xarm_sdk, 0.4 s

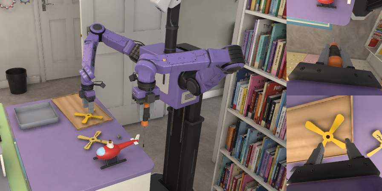R 405 -253 77, 0 0 -100, 4 100 0, 64. L 444 321 320, -1 0 -100, -98 17 1, 30. Base. Camera 1111 1177 939, -55 -71 -44, -81 59 4
right.set_servo_cartesian([404.8, -252.7, 76.8, 179.8, 0.2, 177.4])
right.set_gripper_position(579)
left.set_servo_cartesian([443.8, 320.8, 320.1, 179.7, -0.2, -100.0])
left.set_gripper_position(272)
base.move(0.0, 0.0, 0.0)

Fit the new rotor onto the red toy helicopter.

right.set_servo_cartesian([396.9, -272.9, 71.0, 180.3, 0.2, 177.9])
left.set_servo_cartesian([443.9, 321.4, 320.1, 179.7, -0.2, -100.0])
left.set_gripper_position(184)
base.move(-0.1, 0.0, 0.0)
